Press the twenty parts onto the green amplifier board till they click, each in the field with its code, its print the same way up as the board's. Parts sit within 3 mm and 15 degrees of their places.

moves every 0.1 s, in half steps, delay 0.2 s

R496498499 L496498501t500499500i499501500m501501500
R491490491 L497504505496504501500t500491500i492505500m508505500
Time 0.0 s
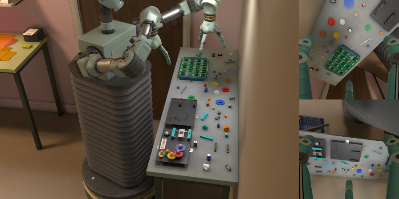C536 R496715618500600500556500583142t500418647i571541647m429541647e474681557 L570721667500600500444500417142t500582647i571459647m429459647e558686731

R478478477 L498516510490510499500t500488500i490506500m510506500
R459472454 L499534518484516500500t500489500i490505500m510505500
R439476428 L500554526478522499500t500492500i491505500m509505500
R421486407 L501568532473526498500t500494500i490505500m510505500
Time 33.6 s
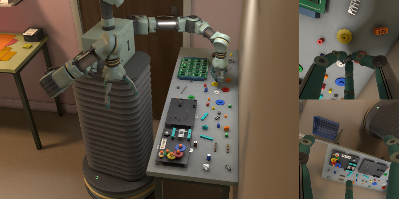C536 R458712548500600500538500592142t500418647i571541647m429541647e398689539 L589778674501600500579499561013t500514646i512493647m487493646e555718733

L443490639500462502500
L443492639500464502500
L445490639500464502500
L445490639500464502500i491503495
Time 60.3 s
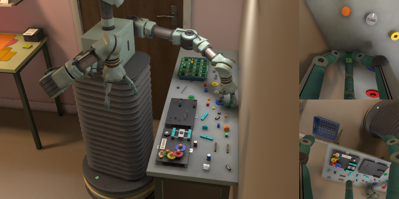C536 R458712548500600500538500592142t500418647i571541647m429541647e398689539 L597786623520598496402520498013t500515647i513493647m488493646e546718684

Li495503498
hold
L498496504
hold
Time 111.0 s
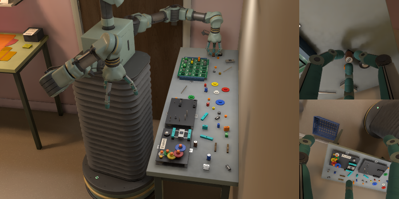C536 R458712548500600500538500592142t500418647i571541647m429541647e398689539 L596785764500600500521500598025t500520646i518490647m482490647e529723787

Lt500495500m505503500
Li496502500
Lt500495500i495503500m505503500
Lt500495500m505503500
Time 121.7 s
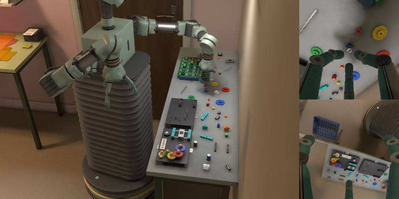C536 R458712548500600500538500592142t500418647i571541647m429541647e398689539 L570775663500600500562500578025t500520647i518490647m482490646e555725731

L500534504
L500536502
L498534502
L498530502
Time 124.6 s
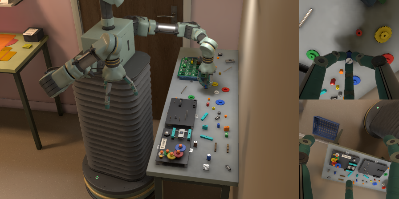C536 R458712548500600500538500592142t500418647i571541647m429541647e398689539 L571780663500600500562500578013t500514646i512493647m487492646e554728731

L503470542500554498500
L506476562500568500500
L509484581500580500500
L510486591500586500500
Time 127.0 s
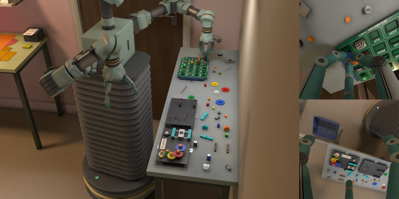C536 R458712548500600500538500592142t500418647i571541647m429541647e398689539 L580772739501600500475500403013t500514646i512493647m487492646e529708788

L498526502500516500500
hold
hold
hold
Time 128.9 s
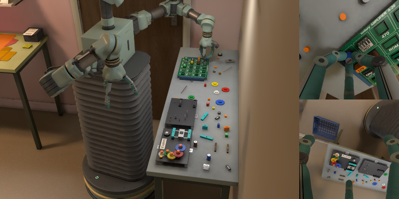C536 R458712548500600500538500592142t500418647i571541647m429541647e398689539 L580780741499600500460500408013t500514646i512493647m487492646e529711788

Lt500502500i502499500m498499500
Lt500503500i503498500m497498500
hold
Lt500502500m499499500
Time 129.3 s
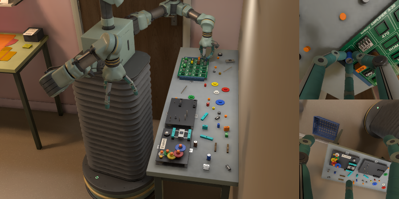C536 R458712548500600500538500592142t500418647i571541647m429541647e398689539 L580780741499600500460500408016t500516647i513492647m486492646e529711788

Li501499500
L498496500t500501500
L498488500
L498478500t500499500i499501500m502501500
L498472500t500497499i495503498m503502499
L498470500t500497500i497502500m502501500
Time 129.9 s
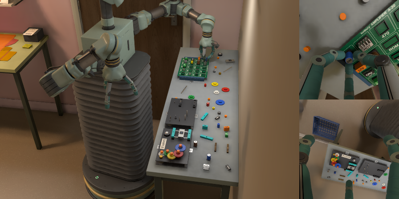C536 R458712548500600500538500592142t500418647i571541647m429541647e398689539 L580780741499600500460500408021t500518646i516491647m484491646e529711788

L498476502t500496500i496502500m503502500
L498482502t500496501i497502501m503502501
Lt500496500i496502500
L498492500500498498500t500495500i495503500m504502500
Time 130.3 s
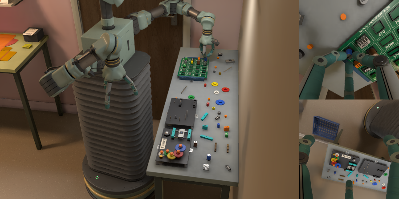C536 R458712548500600500538500592142t500418647i571541647m429541647e398689539 L580776741499600500460500408013t500515646i512493647m487492646e529709789

Lt500495500i495503500m505503500
Lt500495500i495503500
L498500502t500495500i496503500m504503500
L498502502m505503500
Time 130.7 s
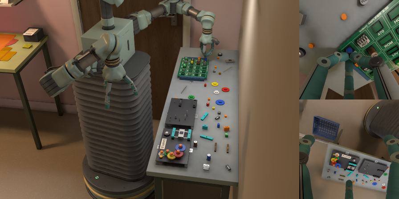C536 R458712548500600500538500592142t500418647i571541647m429541647e398689539 L580775741500600500460500408004t500510647i508495647m490494647e529709789

L498506502t500496498i494504496m506503497
L498510502t500494497i492505495m507504496
L498514502i493504496
L498516500
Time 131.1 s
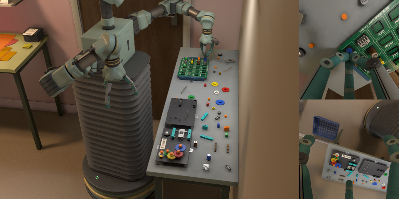C536 R458712548500600500538500592142t500418647i571541647m429541647e398689539 L580775741500600500461500408000t500507647i506496648m493496648e529710789

L498520500
L496526502
L496530502
L496534502t500495498
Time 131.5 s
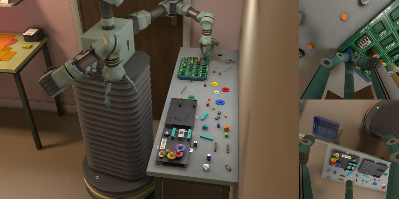C536 R458712548500600500538500592142t500418647i571541647m429541647e398689539 L580777741501600500461500408000t500507647i505496647m493496647e529710789

Lt500494497i492505496m508504496
Lt500492496i490506495m509505495
L498534504m510505496
L496534504
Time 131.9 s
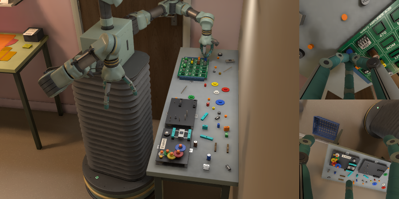C536 R457712548500600500538500593142t500418647i571541647m429541647e398689539 L580777741502600500461501408000t500507647i505496647m493496647e529710789

hold
hold
L496514504
L496492504t500493497i491506496m509505496
L498470500t500498498i496504497m504502497
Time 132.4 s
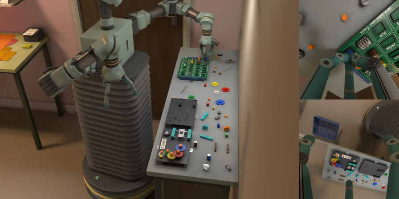C536 R457712548500600500538500592142t500418647i571541647m429541647e399689539 L580777741502600500461501408000t500507647i505496647m493496646e529710789

L501452490t500507499i505498499m496498499
L513456459t500512499i511494499m490494499
L523478425t500512500i511494500m490494500
L534506398
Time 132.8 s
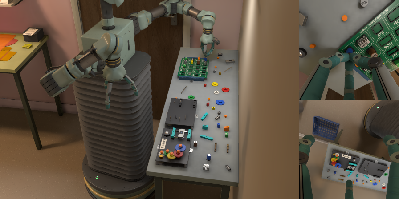C536 R459712548500600500538500592142t500418647i571541647m429541647e398689539 L581773740500600500460500408003t500510646i507496646m492496646e529709788

L541522388
L540528396
L533530414
L522532441
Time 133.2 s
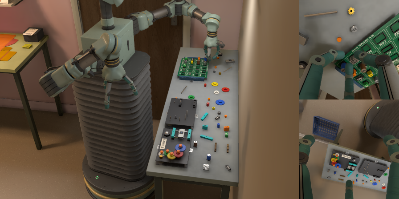C536 R458712548500600500538500592142t500418647i571541647m429541647e398689539 L586773724500600501461500408024t500520647i517490647m483490646e538708778

L510534467
L503526486
hold
hold
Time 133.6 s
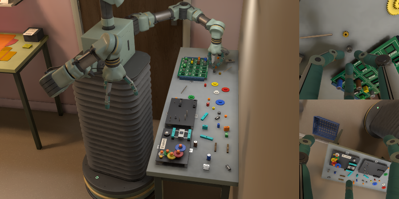C536 R458712548500600500538500592142t500418647i571541647m429541647e398689539 L590779714500600501461500408024t500520647i517490647m482490646e544711768

hold
hold
L498512504
L498526504
L498536504
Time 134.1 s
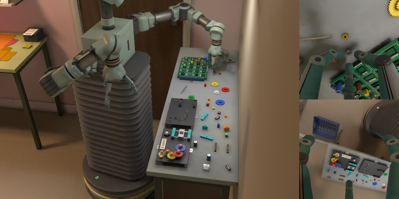C536 R458712548500600500538500592142t500418647i571541647m429541647e398689539 L590780714500600500461500408024t500520647i517490647m482490646e545712767

L498536502
L498530502
L498522502
L500512502
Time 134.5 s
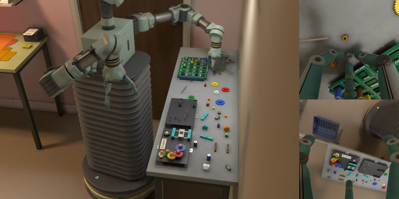C536 R458712548500600500538500592142t500418647i571541647m429541647e398689539 L590785714500600500461500408024t500520647i517490647m482490646e545714767

hold
hold
Lt500496500i496502500m503502500
Lt500495500i495503500m504502500
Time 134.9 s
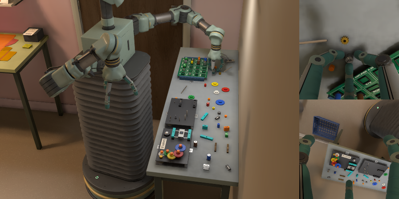C536 R458712548500600500538500592142t500418647i571541647m429541647e398689539 L590789714500600500461500408024t500520647i517490647m482490646e545716767

Lt500495500
Lt500495500i495503500m504502500
Lt500495500i495503500m504502500
Lt500499499i498501499m501500499
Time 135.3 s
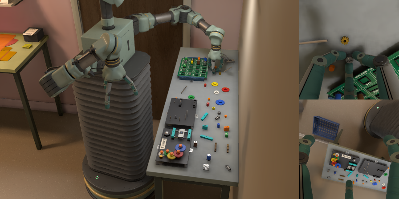C536 R458712548500600500538500592142t500418647i571541647m429541647e398689539 L590789714500600500461500408016t500516647i513492647m485492646e545716767

Lt500497498i494503497m505503497
Lt500495497i492505495m507505496
L498498502t500495498i494504496m506504497
L498490502t500496498i496502497m504502498
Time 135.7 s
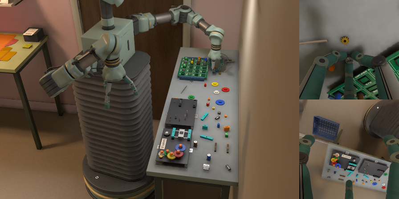C536 R458712548500600500538500592142t500418647i571541647m429541647e398689539 L590789714500600500461500408014t500515647i512493647m486492646e545716767

L498480502i496502498
L498466500
L498460500t500497499
L498468500
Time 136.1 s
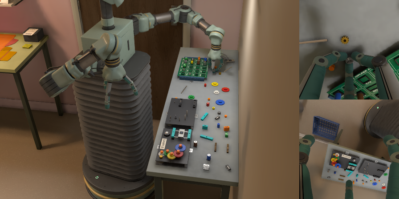C536 R458712548500600500538500592142t500418647i571541647m429541647e398689539 L590787714500600500461500408013t500514646i511493646m487492646e545715767

hold
hold
hold
hold
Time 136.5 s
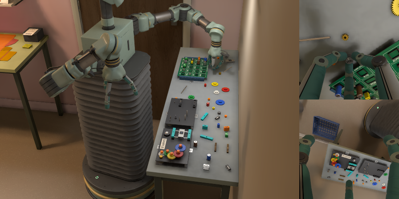C536 R458712548500600500538500592142t500418647i571541647m429541647e398689539 L590783714500600500460500408013t500514647i511493646m487492646e545713767

L490478501498498500500
L474460502498494498500
L444452503498488498500
L412458503498484500500
L388468503498482500500
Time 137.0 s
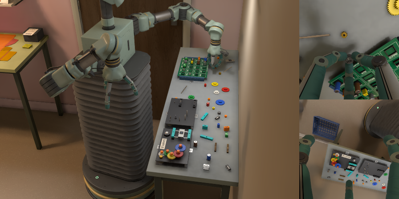C536 R458712548500600500538500592142t500418647i571541647m429541647e398689539 L588779714501600500462500407013t500514647i511493646m487492646e544712769

L374474502498480500500
L370478502498480500500
L368482504498478500500t500496498m505504498
L372486504498480502500t500495497i494503497m505504497
